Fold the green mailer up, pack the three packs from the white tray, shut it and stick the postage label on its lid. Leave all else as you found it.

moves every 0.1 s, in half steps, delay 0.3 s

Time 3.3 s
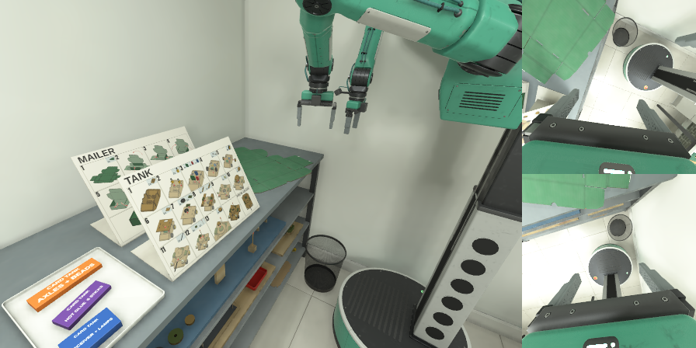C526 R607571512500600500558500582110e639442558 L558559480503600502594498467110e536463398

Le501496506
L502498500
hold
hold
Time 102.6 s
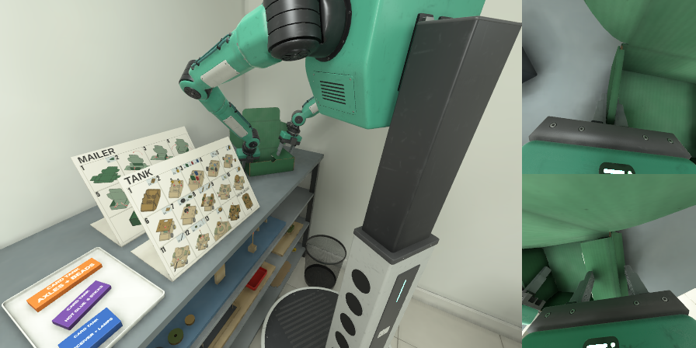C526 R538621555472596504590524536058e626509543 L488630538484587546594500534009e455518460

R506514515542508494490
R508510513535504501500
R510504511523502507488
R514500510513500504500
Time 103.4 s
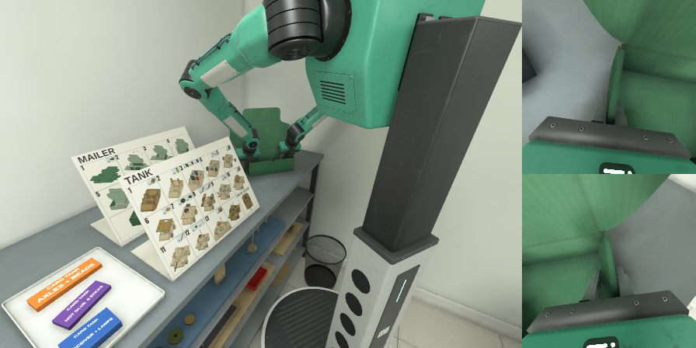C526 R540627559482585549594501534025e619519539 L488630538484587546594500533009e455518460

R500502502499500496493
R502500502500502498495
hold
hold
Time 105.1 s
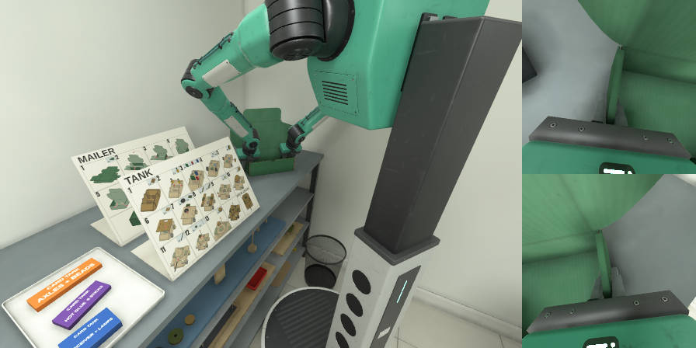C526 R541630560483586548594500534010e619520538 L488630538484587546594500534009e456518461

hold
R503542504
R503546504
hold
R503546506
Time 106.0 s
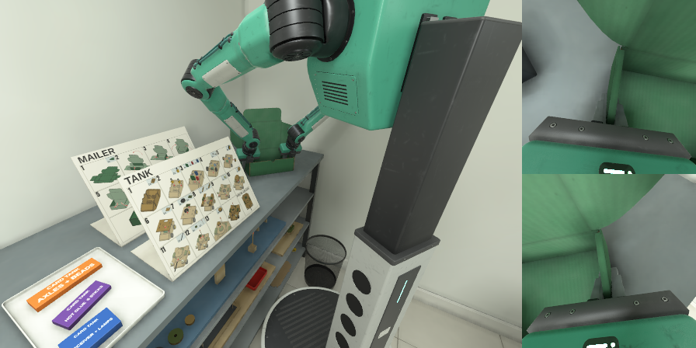C526 R542630560483587547594500534009e619520538 L488630538484587546594500534009e456518461

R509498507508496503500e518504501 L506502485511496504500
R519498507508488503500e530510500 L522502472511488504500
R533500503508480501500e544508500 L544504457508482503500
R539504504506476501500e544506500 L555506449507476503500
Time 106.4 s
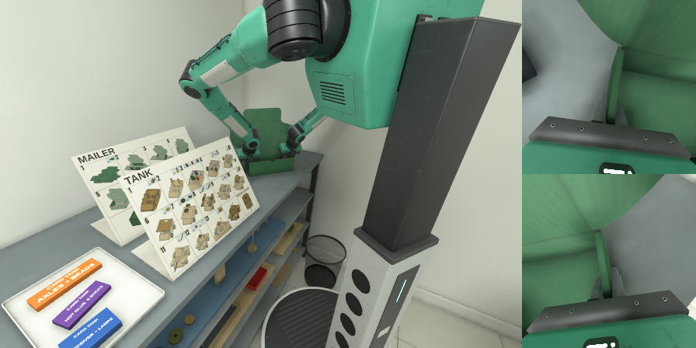C526 R541630560483587547594500535010e619519539 L488630538483587546594500535009e455518460

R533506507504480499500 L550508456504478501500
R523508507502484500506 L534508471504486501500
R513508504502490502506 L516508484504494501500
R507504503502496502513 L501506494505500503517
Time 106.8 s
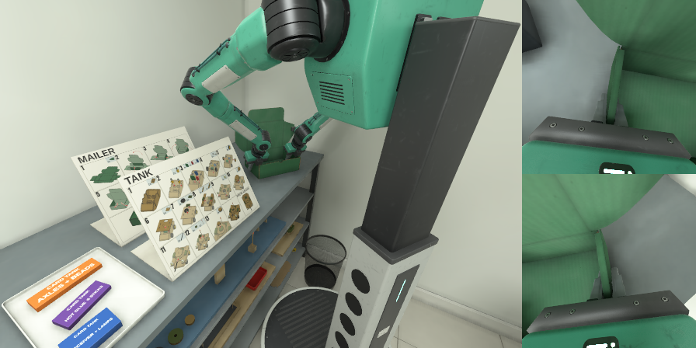C526 R547629561475585546587500549012e628519540 L498629529475586545587500549009e456522459

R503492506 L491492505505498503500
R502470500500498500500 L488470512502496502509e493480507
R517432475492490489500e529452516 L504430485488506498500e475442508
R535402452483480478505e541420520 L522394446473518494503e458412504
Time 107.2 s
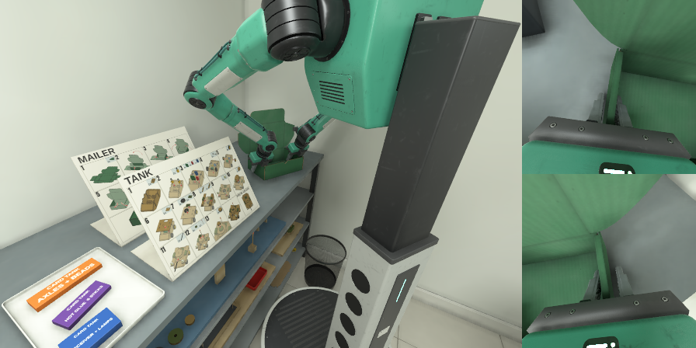C526 R549629561473585544585500553026e632518540 L501629527472586543584500554026e458525459

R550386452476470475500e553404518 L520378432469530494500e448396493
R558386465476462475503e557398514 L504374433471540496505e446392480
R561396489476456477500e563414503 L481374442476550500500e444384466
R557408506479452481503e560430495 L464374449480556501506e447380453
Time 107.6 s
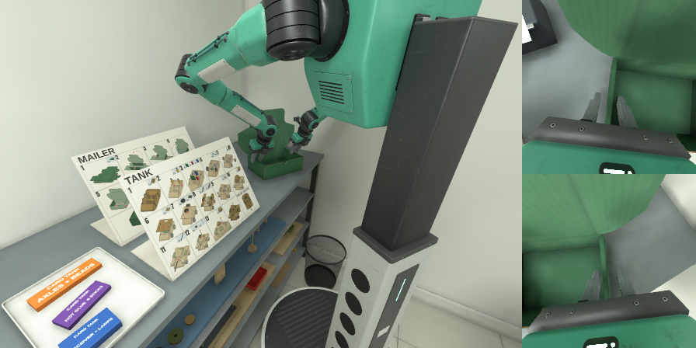C526 R554612556478591534578496562031e638507544 L503612522478591534589504546031e452513460

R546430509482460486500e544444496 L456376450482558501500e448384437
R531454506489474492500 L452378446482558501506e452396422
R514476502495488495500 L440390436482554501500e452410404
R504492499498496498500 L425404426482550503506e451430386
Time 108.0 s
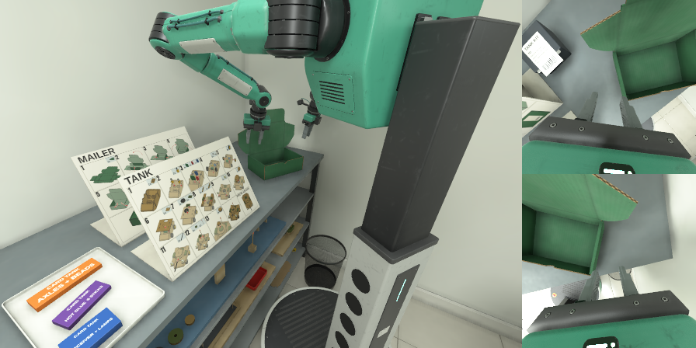C526 R567591555485598513553497585037e652488545 L498584510489596525599509508042e440488452

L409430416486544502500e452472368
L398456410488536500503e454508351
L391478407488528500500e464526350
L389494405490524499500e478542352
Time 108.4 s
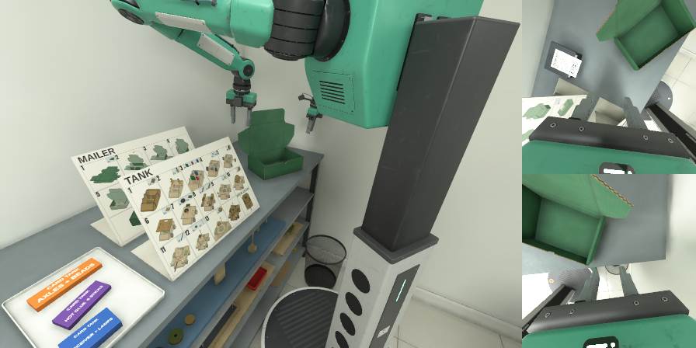C526 R570586556487599508545499589037e656482544 L484561496496599516594509468054e429468431

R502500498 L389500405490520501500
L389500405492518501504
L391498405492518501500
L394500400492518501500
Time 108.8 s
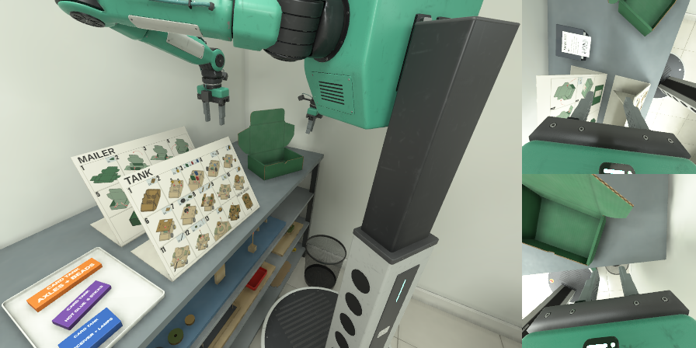C526 R570587556487599508545499589037e656483544 L460557476499600509585506448057e421472396

L405500391492514501500
L416500381494510501504
L435500372496506501500
L452500364496502501500e569552381
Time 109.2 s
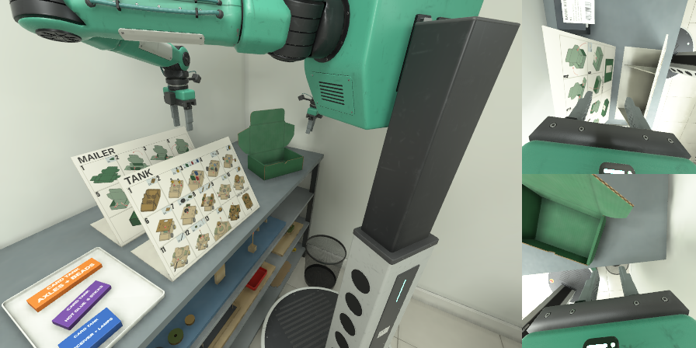C526 R570586555487599508545499589037e656483544 L436557455499600504578503437061e424481366

L467498359496498503500e582554385
L479498358498496502500e595548389
L485500355498494500500e602538398
L487500354498494500500e606532412
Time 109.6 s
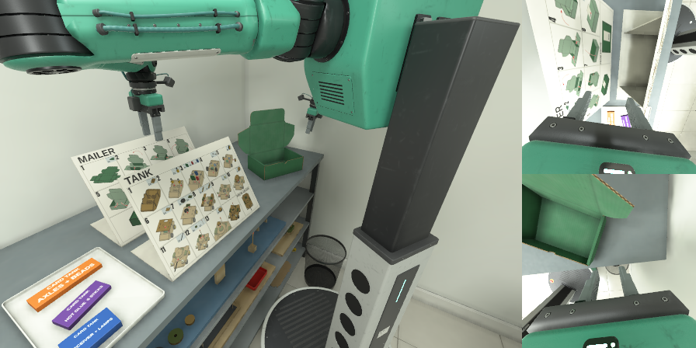C526 R570586555487599508545499589037e656483544 L423557427500600502575501434065e437491338

L487498356498494500500e604520424
L487500356498494500500e604514434
L487504356498494500500e599508445
L489508358498492500500e591502456
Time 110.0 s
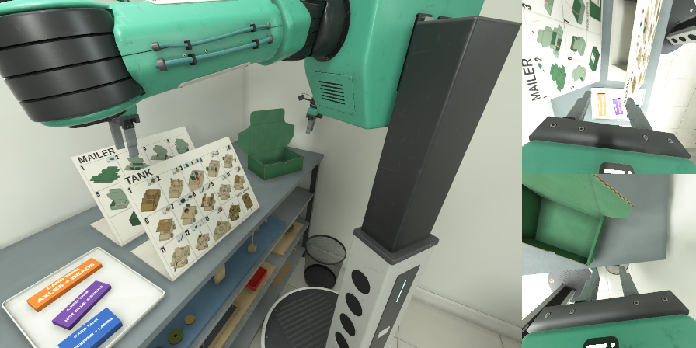C526 R570586555487599508545499589037e656483544 L419557395499600501578501437065e460501315

L492528362498492500500e582502466
L496552373500494502504e573498473
L500580391500496500500e547462477
L504600406498496500505e514428484
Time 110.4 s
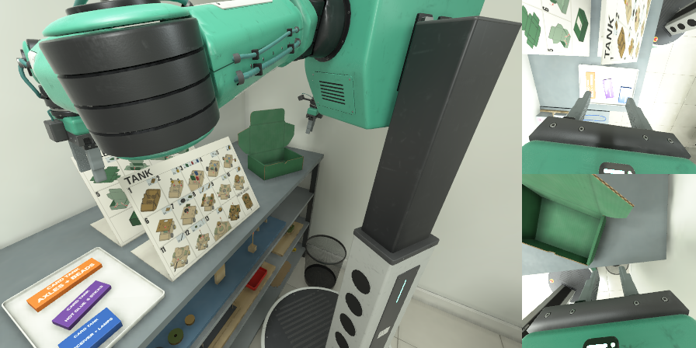C526 R570587555487599508545499589037e656483544 L416559364499600501581501442065e483503302

L509614422e477418497
L511622436500496502506e451420509
Re502504502 L512616444e440450519
L511602450500498500508
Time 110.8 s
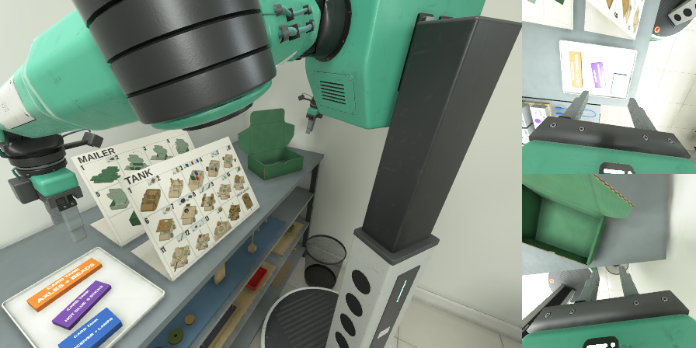C526 R570586555487599508545499589037e656483544 L416579341500600501583501444074e493496297

L509576462
L507552477500498502500
L506522487
hold
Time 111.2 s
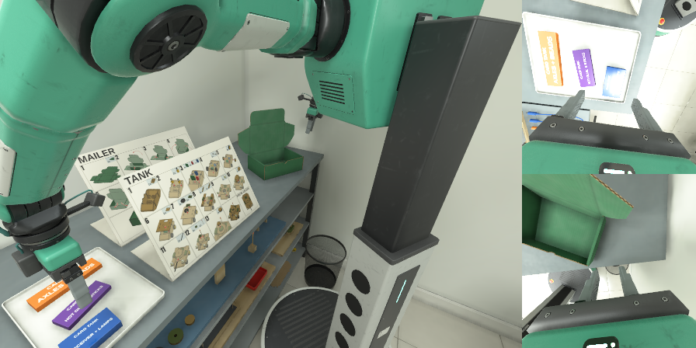C526 R569587556487599508545499589037e656483544 L418604329500600501584501446088e483486300

hold
hold
hold
hold
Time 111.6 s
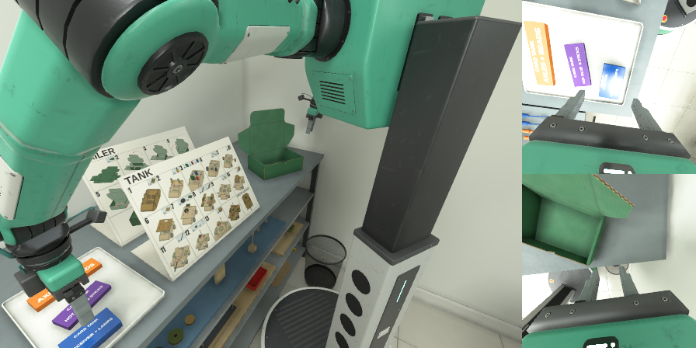C526 R570587555487599508545499589037e656483544 L418608327499600501584501447088e482490300

R506498497
R508498499 L504496497
R508500499
hold
L502498498
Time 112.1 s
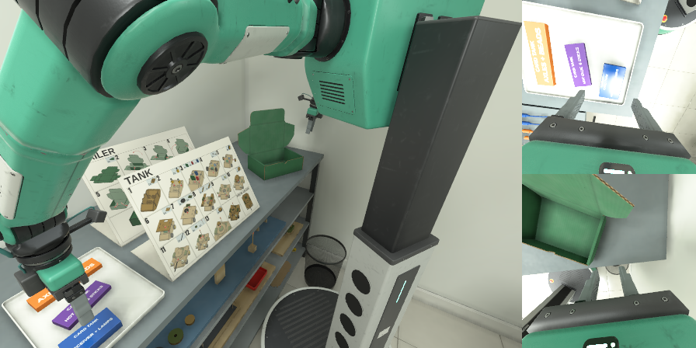C526 R570587555487599508545499589037e656483544 L418608327499600501584501446088e482490300

hold
L502502500
L504514499
L506530499500500500497
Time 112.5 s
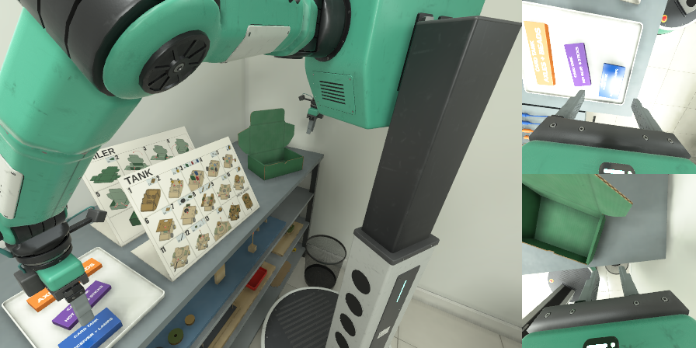C526 R570587555487599508545499589037e657483544 L418608327499600501584501446088e483490300

R502498500 L506552499498502498500
L506566497498502498497e480546515
L504566497e488554514
L506558497500500500497e509564509
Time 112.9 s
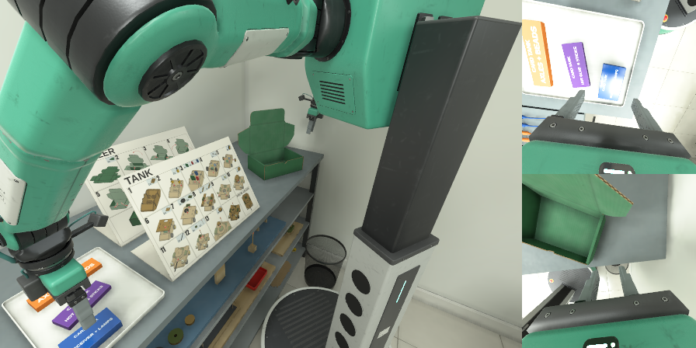C526 R570587555487599508545499589037e657483544 L419612327499600501585501447085e482492301

L504540499e525564504
L506526499500500500497e525552502
L504510499e512526502
L502500500500500502497
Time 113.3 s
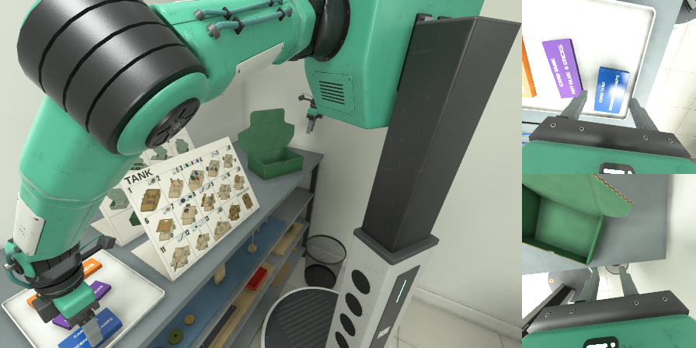C526 R570587555487599508545499589037e657483544 L419626327500600500584500446079e480504304

hold
L502498498500500500497
L502498498
L502498500500500500497
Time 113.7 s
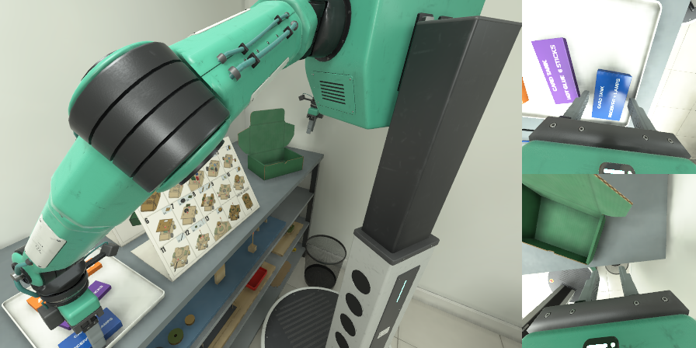C526 R570586555487599508545499589037e657483544 L419630327500600500584500446073e483511304

hold
L502498500500500500497
hold
L502498500500500500497
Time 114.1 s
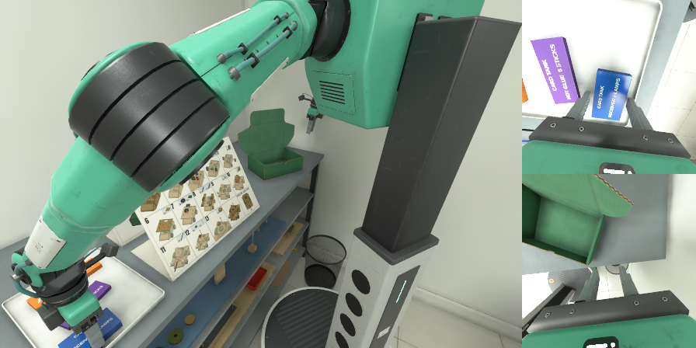C526 R570587555487599508545499589037e657483544 L419630327500600500584500446067e483511304

hold
L504498497500500500497
hold
L502498500500500500497
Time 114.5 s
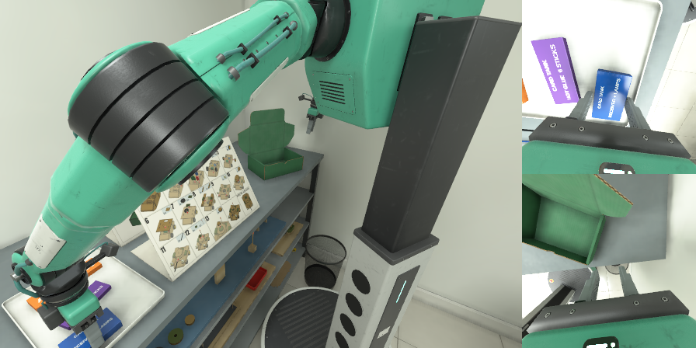C526 R570587555487599508545499589037e657483544 L419630327500600500584500446061e483511304

L502498500
hold
L502498498500500502497
hold
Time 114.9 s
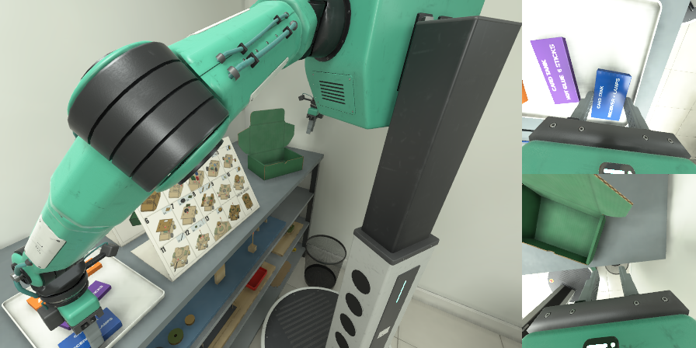C526 R570587555487599508545499589037e657483544 L419630327500600500584500446057e483511304

hold
L502474500
L502444502
L501406510e509438480
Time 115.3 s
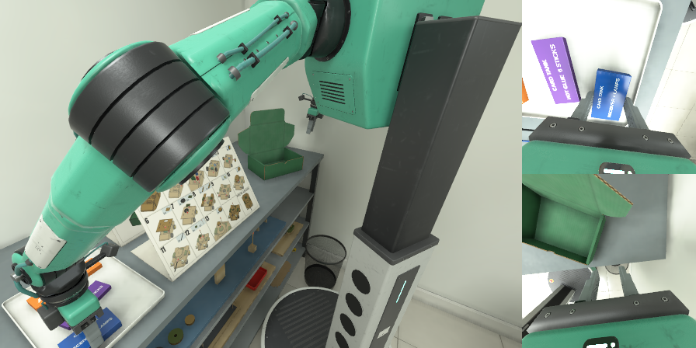C526 R570587555487599508545499589037e657483544 L419630327500600500584500446057e483511304

L499376520e517422477
L497366537500502500500e510424484
L493364550e505432491
L492368554500502500500e507438493
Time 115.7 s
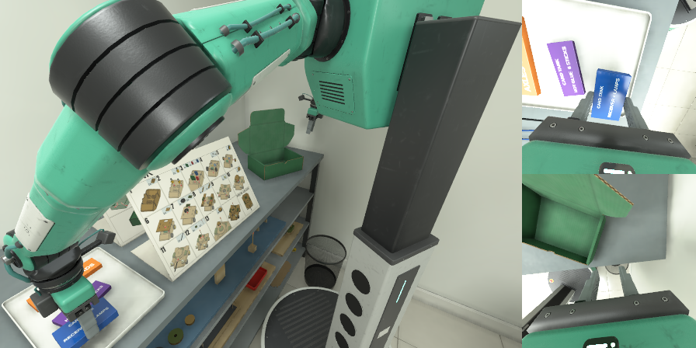C526 R570587555487599508545499589037e657483544 L419618328500600500584500446057e485502301

L492370558502504500500e503446495
Re498500500 L494376570502504498500e494454503
L498386581500504498500e483462507
Re496498501 L503404603500504500500e464478515
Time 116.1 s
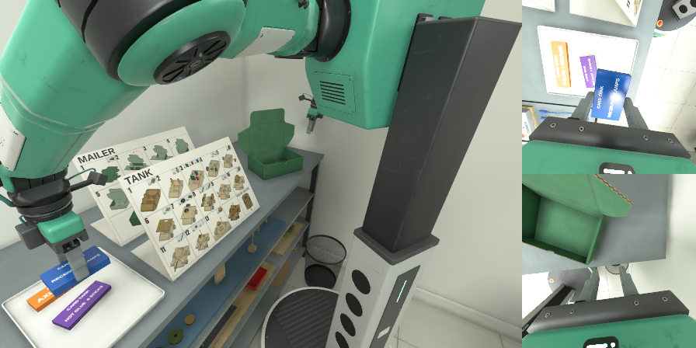C526 R570587555487599508545499589037e657483544 L417589337499600499583500444057e488486298

L506424620502506500500e445488524
L509450632502506500500e428500533
L514474637500506500500e412508545
L516488639500506500500e403510557
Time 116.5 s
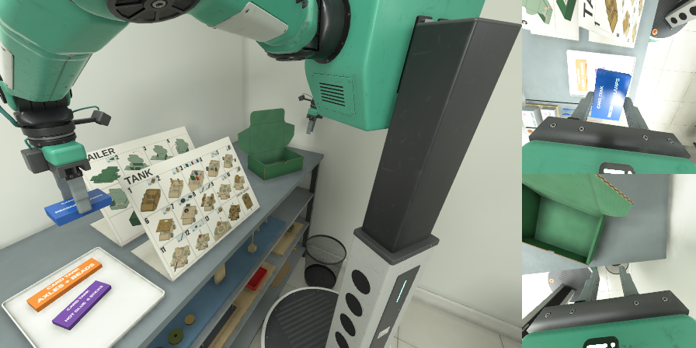C526 R570587555487599508545499589037e657483544 L416564355500600499581500442057e484478300

L519496641502506500500e400514565
L521498641502506500500e397518582
L519496641502506500500e398514590
L523498640500506500500e402514601
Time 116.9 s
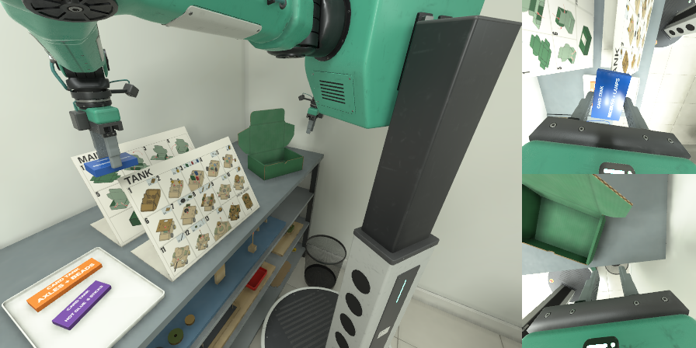C526 R570587555487599508545499589037e656483544 L418557385500600499579500438057e466478309

L524498638500506500500e407512611
L536498634500508500500
L548496632502508502500
L563498626502508502500
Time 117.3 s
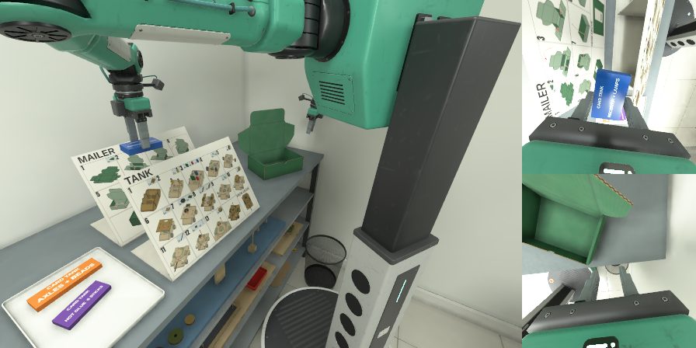C526 R570587555487599508545499589037e656483544 L422557417500600499576500435057e443482329

L576498618502508500500
L591496608500506500500
L602496600500506500500e469504634
L609498593502508500500
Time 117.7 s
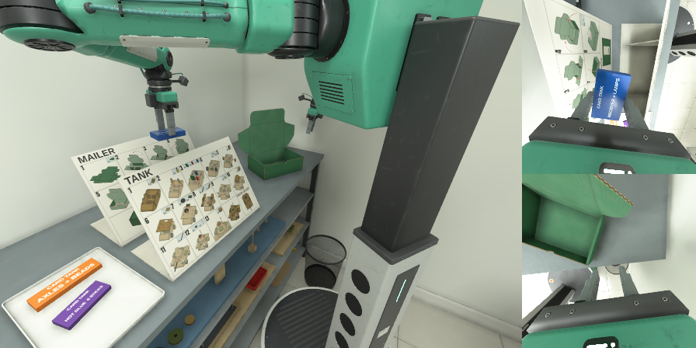C526 R570587556487599508545499589037e657483544 L432557447500600499572500430057e427484356

L612496589502508500500
L615500584500508500500
L616502586502508500500e513510646
L612510587502506500500e525512644
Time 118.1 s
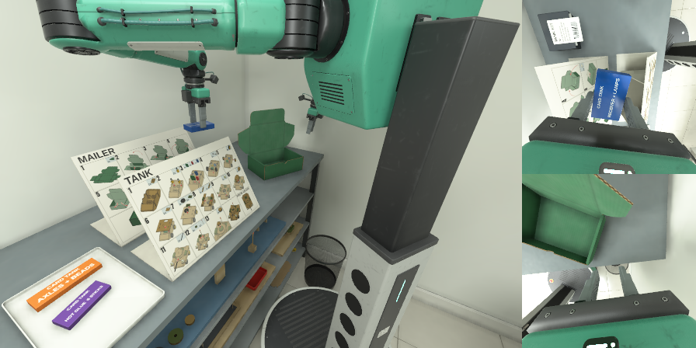C526 R570587555487599508545499589037e657483544 L453557470500600500568500426057e421486385

L610520587500506500500e537518644
L607532585500508500500e551528640
L603542584502508500500e559534627
L597554583502506498500e565538614
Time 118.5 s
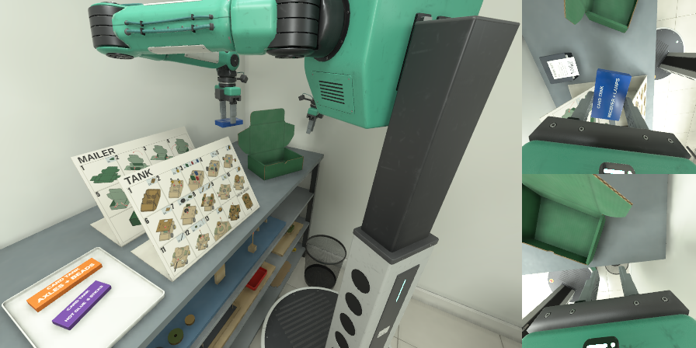C526 R570587556487599508545499589037e657482544 L478558490499600500564500423057e423489416

L593564581502506498500e574544606
L589574580502506500500e583550599
L584580577502504500500e587554586
L582580577502504500500e594556577
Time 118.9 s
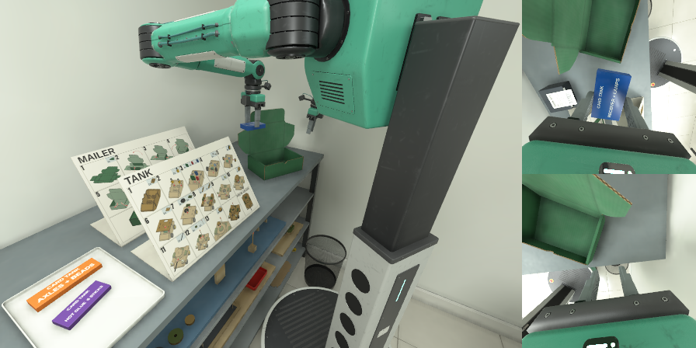C526 R571587556487599508545499589037e657482544 L500568510500600499560499420057e436495445

L578580576502506500500e599556568
L566584563e595554555
L549586547502504500500e582552536
L524572525e555544518
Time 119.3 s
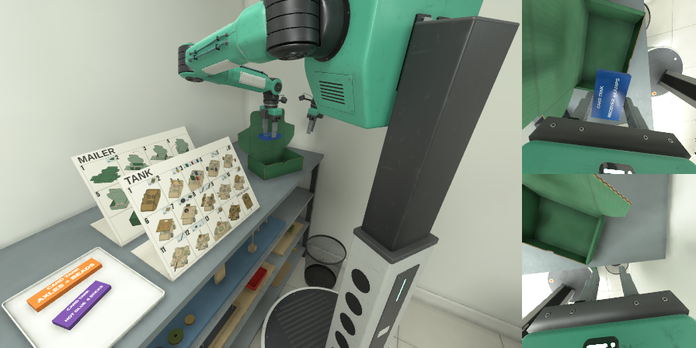C526 R571587556487599508545499589037e657482544 L520585528500600499557499418057e455507465

L503554506
L492528497
hold
hold
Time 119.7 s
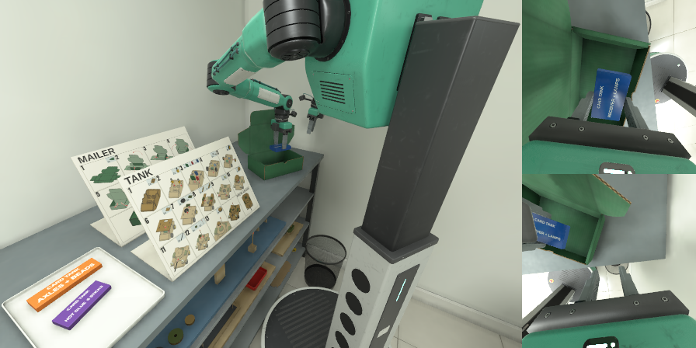C526 R571587556487599508545499589037e657482544 L532603539500600499554499416057e473517474

L500498498
L500500498
L500512498
L498526498
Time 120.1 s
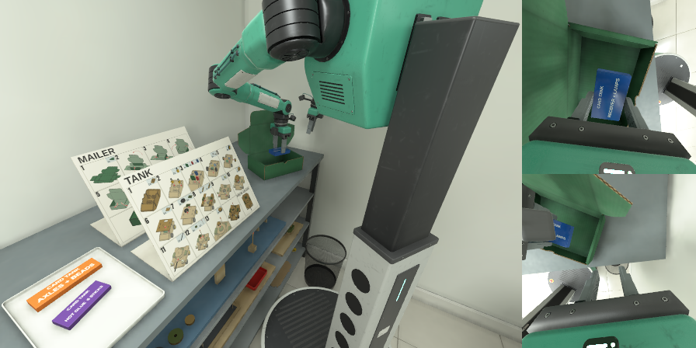C526 R571587556487599508545499589037e657482544 L531607539500600500554500416057e473519474

L499546496
L499564496
L499568496
L499560496e530530500
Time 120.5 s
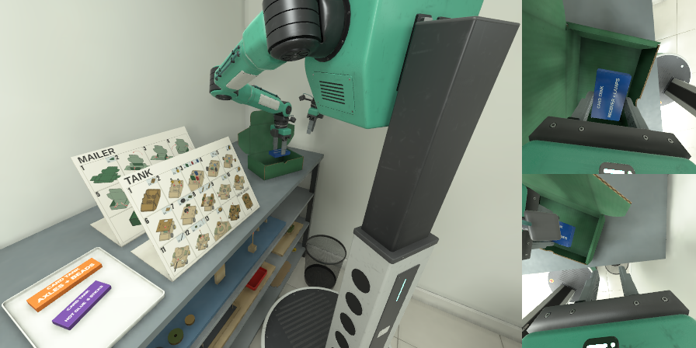C526 R571587556487599508545499589037e657482544 L531610539500600500554500416057e475521473

L497544496
L498528498
L499520496
L499514496
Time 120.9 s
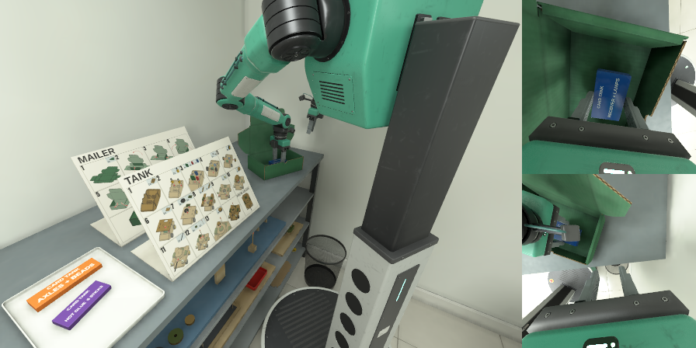C526 R571587556487599508545499589037e657482544 L531624539500600499554499416057e480529473

hold
L500502498500500500516
hold
hold
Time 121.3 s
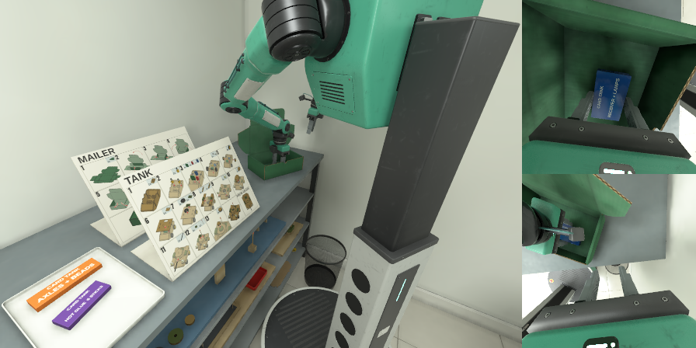C526 R571587556487599508545499589037e657482544 L531630539500600500554500416057e483532472

hold
hold
hold
hold
